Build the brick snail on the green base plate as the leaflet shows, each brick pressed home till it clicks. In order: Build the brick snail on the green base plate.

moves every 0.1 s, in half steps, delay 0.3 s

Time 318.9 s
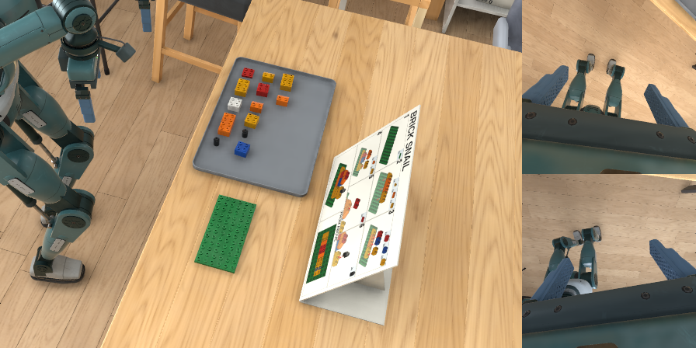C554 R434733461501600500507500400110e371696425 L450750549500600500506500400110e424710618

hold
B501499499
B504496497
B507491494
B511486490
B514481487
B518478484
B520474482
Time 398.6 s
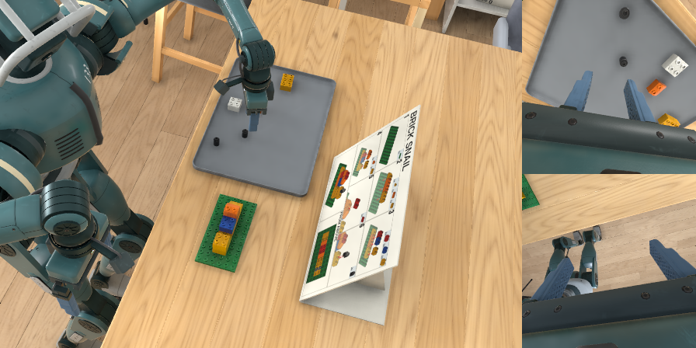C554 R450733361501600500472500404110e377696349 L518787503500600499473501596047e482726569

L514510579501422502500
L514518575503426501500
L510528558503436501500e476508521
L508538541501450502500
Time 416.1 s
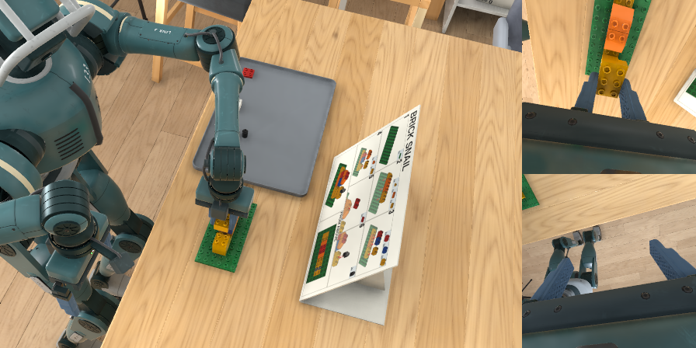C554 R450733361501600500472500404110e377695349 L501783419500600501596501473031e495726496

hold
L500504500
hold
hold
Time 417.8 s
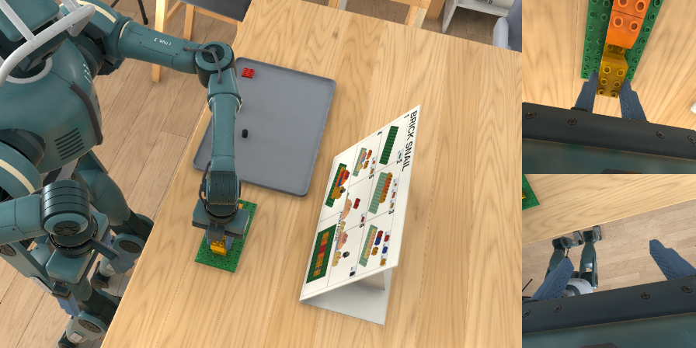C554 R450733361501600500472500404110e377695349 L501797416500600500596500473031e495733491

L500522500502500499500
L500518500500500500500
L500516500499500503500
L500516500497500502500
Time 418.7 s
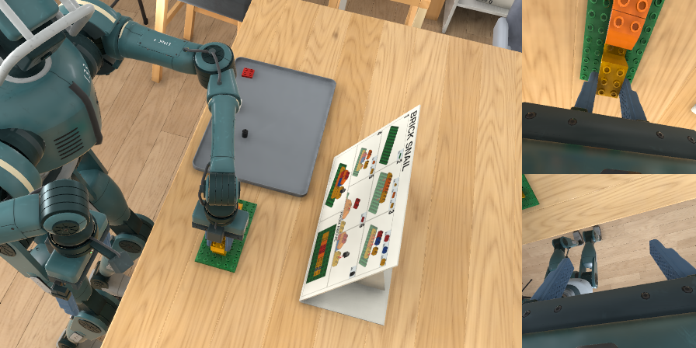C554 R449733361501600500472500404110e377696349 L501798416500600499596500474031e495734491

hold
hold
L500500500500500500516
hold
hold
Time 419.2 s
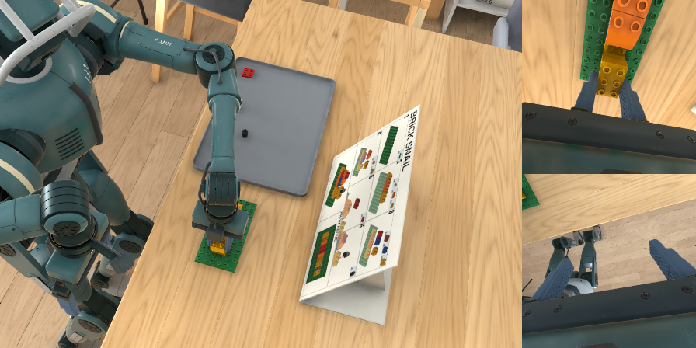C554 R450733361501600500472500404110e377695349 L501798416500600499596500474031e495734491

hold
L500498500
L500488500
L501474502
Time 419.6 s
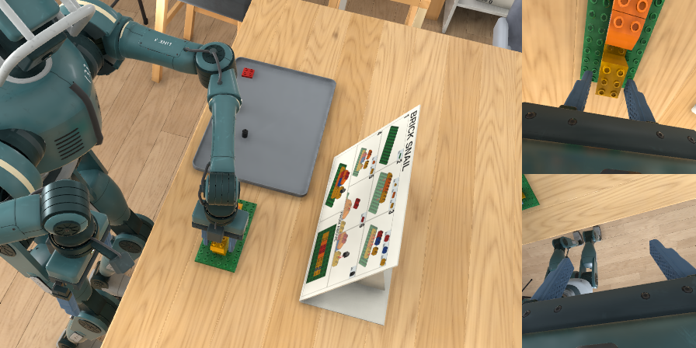C554 R450733361501600500472500404110e377695349 L501798416500600499596500473047e495734491

L501452509
L503436522
L505442554
L510460587
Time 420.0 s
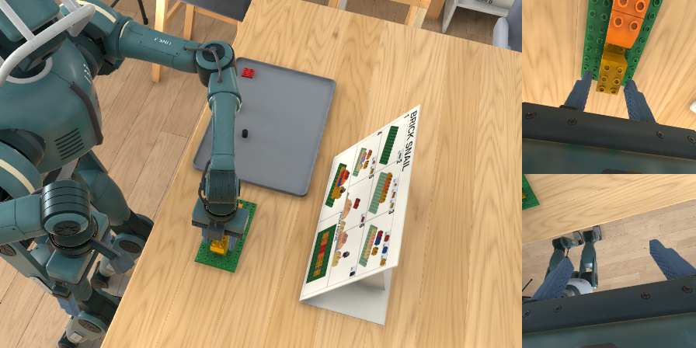C554 R450733361501600500472500404110e377695349 L501795416500600499596500473047e495733491

L514480608e520478607
L513494614501498502500e514486608
L513504614e508496610
L513508614
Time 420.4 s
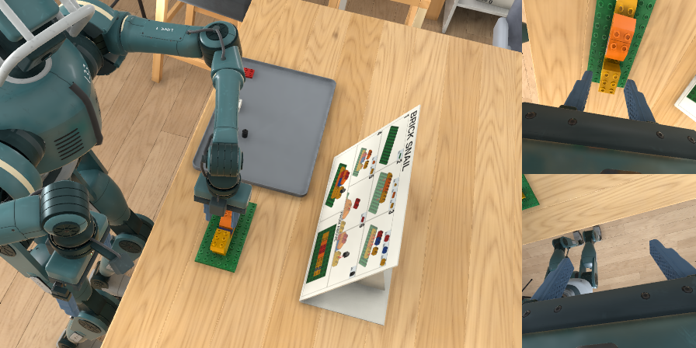C554 R450733361501600500472500404110e377696349 L502783429501600499596499473047e498725508

L513508614
L512508612
L512508612
L513508614501498502500
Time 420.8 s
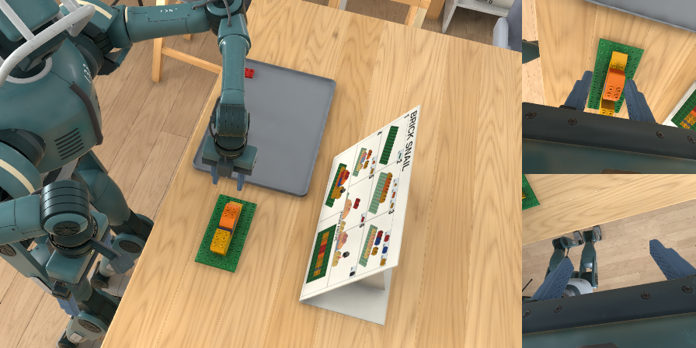C554 R450733361501600500472500404110e377695349 L505784453500600499597499474047e498725532

L513506614
L512506612e453508596
L512508612
L514506611
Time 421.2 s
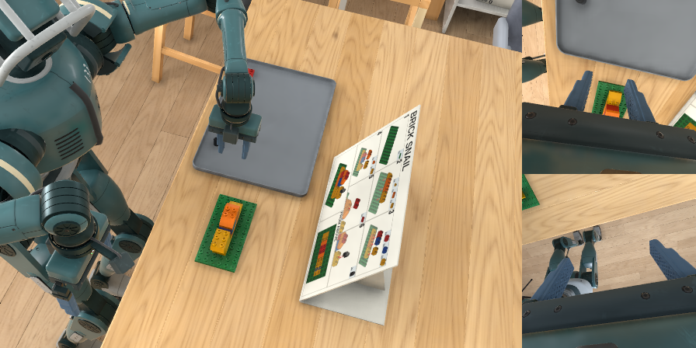C554 R450733361501600500472500404110e377695349 L507785477500600499597500475047e492728555

L515506613503498501500
L515508613
L512508612
L512506612500498500500
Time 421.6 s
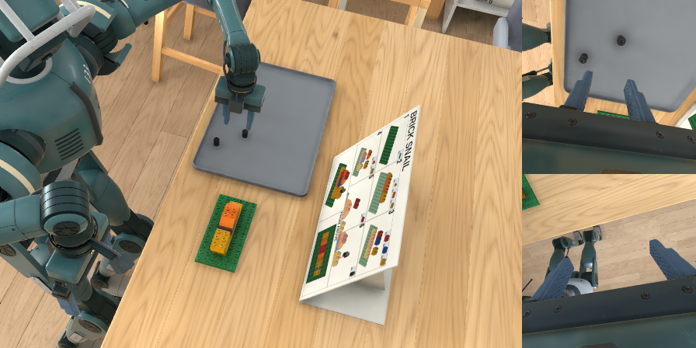C554 R450733361501600500472500404110e377696349 L510786501500600499597500475047e479732573

L514506611
L515506613
L515506613
L514508611
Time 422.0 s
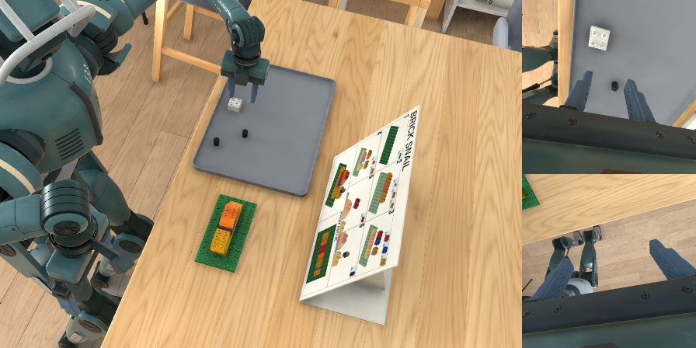C554 R450733361501600500472500404110e377696349 L512788525500600499597500477047e464737586

L512512605502498499500
L511518596
L509530571
L507540546
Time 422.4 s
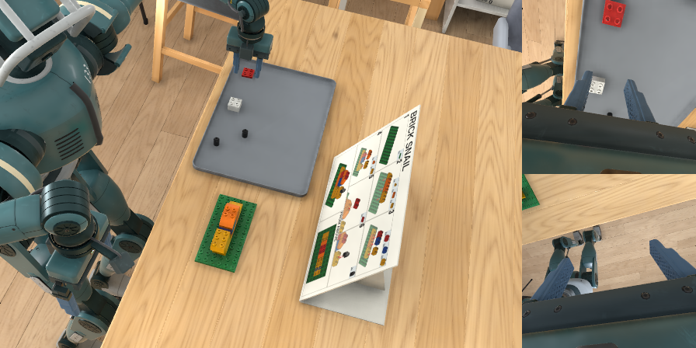C554 R450733361501600500472500404110e377696349 L515789548500600499597500477047e452740592

L503538522
L501528509
hold
L500504500
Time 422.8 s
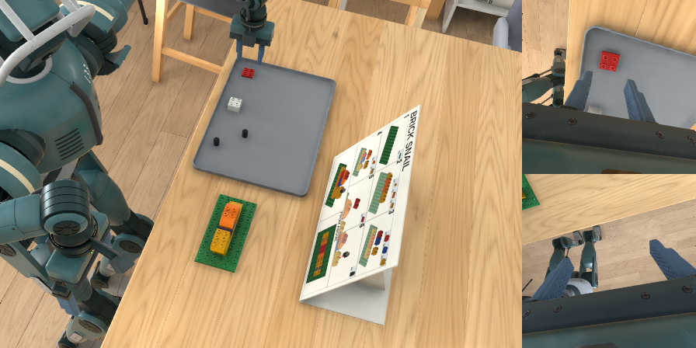C554 R450733361501600500472500404110e377696349 L517796562500600500597500477047e448742594

hold
hold
L500506500
L500512500
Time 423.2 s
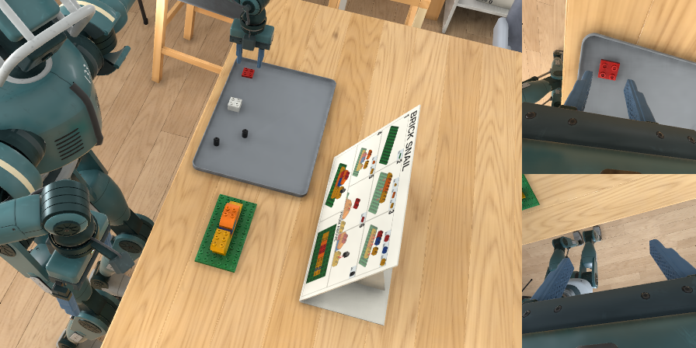C554 R450733361501600500472500404110e377696349 L517799562500600500597500477047e448742594

L498524501
L498534501
L498536501
L500530500
L499522498
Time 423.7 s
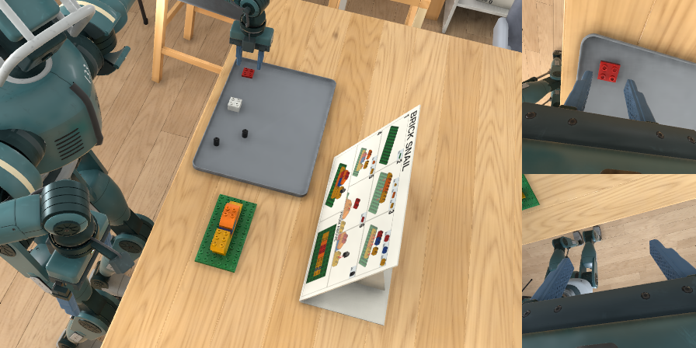C554 R450733361501600500472500404110e377696349 L516802562500600500597500477047e448742594

L499514498
hold
L500502500
hold
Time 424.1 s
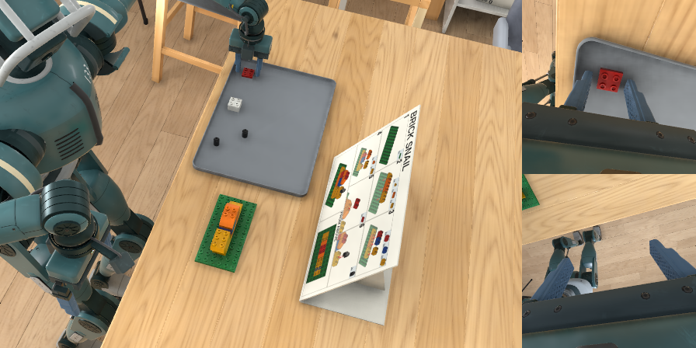C554 R450733361501600500472500404110e377696349 L516808562500600500597500477047e448742594

hold
L500500500500500500460
L500500500500500500460
L500500500500500500460
L500500500500500500467
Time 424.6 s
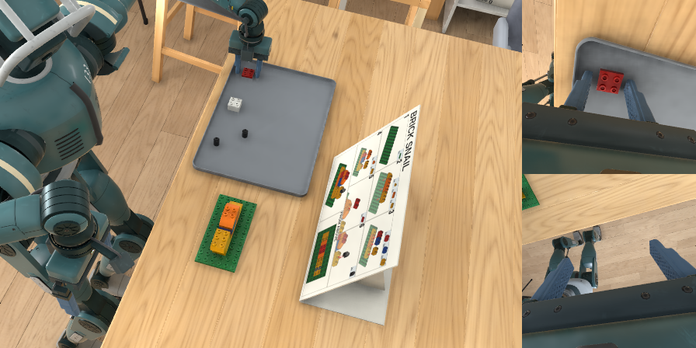C554 R450733361501600500472500404110e377696349 L516809562500600500597500477042e448742593

hold
hold
L500494500
L500482500
L499462498
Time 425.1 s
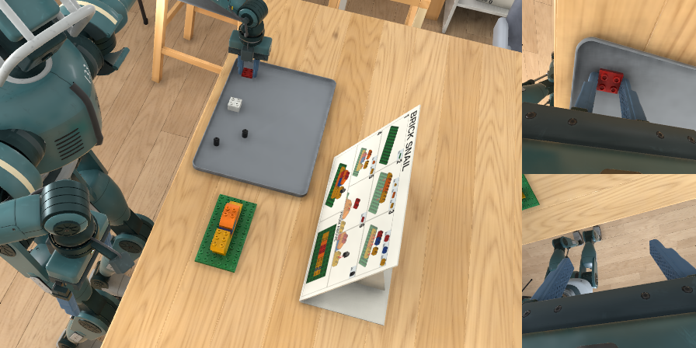C554 R450733361501600500472500404110e377696349 L516809562500600500597500477031e448742593

L499440496
L499422481
L498414458
L495422434
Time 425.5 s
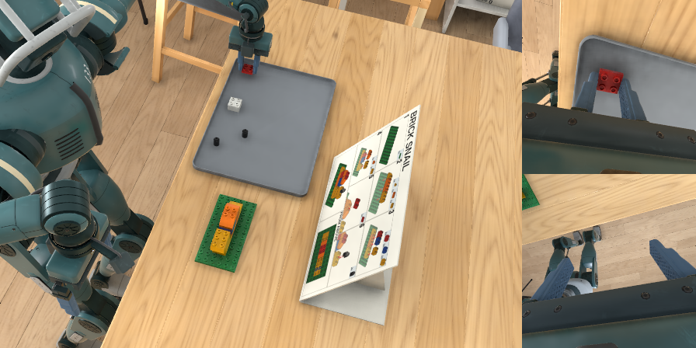C554 R450733361501600500472500404110e377696349 L516801562500600500597500477031e447742594

L493440413
Re502500499 L491462400e551476476
L490480391498502501500
L491490388
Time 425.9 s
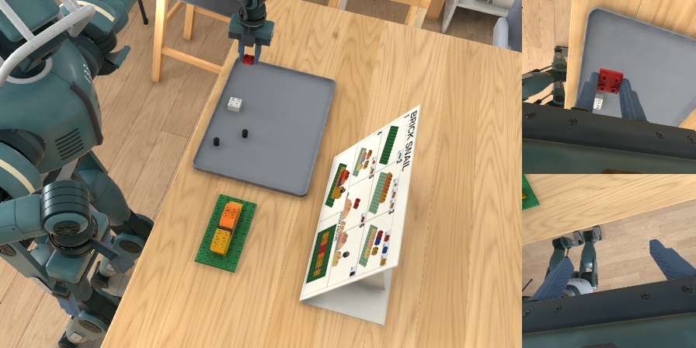C554 R450733361501600500472500404110e377696349 L515787552501600500597499478031e451741593

L490498387
L489498390500502500500
L490498387
L490498387e566474437
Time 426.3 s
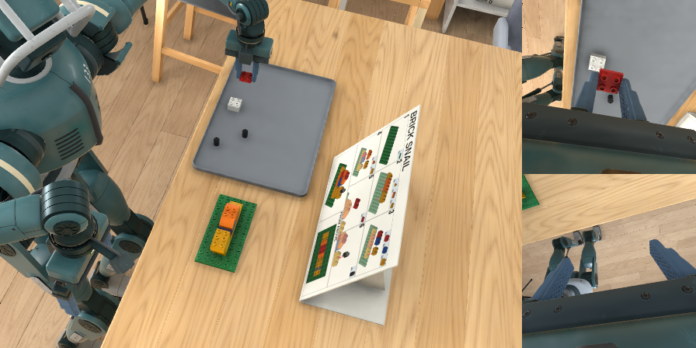C554 R450733361501600500472500404110e377696349 L513782526500600500597500477031e466735585

L489500390e563474429
L491498388e562478420
L491498388498502501500e557480416
L491498388
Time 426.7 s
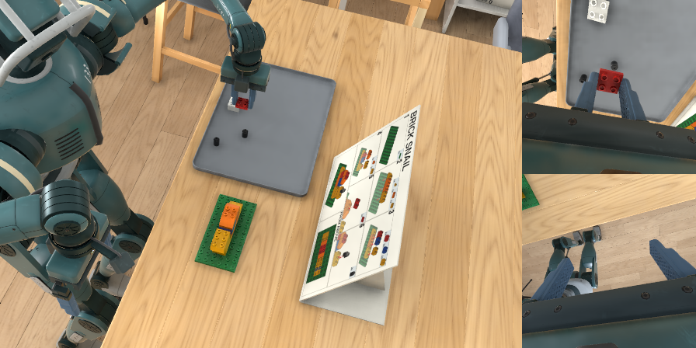C554 R450733361501600500472500404110e377696349 L511782502500600501597500476031e480729571

L489498390
L489498390499502498500
L492498390
L491498388e525490397
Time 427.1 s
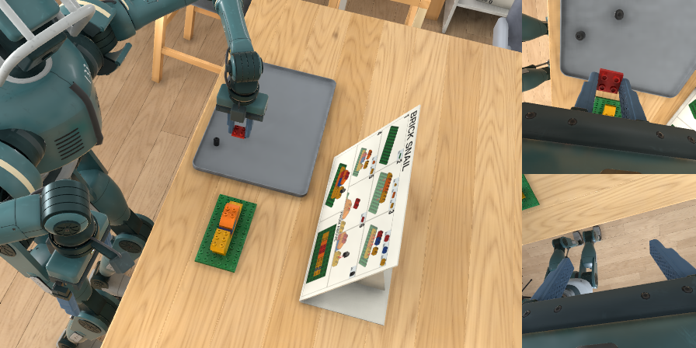C554 R450733361501600500472500404110e377696349 L509782479499600500597501475031e492726552

L491498388e517490395
L490498391497502499500e510492395
L491500396
L493510413
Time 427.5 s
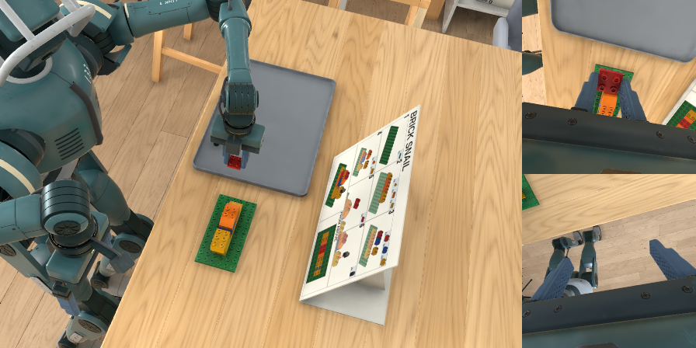C554 R450733361501600500472500404110e377696349 L508781455500600500597500474031e498724530

L495528438
L497538463
L499536484
L501522497
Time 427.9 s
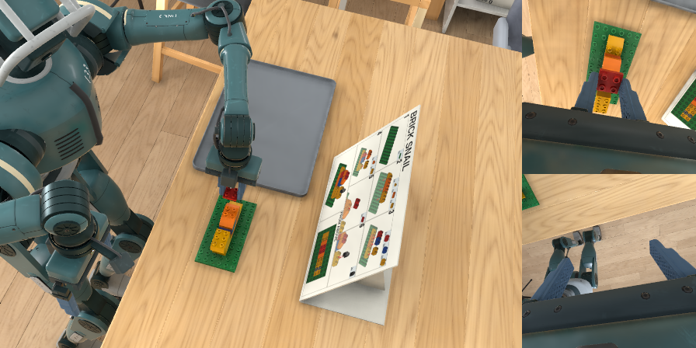C554 R450733361501600500472500404110e377696349 L506784437500600500596500474031e499725512

L501512502
hold
hold
hold
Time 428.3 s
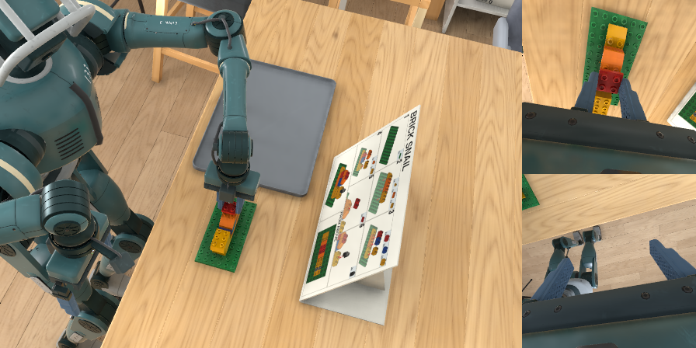C554 R450733361501600500472500404110e377696349 L506789435500600499596500473031e499728510

L500508500
L500514500
L500516500
L500512500
L500510500
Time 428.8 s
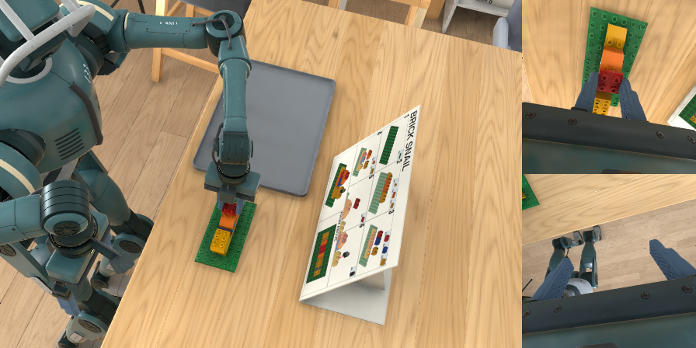C554 R450733361501600500472500404110e377696349 L506791435500600499596500473031e499729510

L500508500
L500510500
L500512500
L500516500502500499500
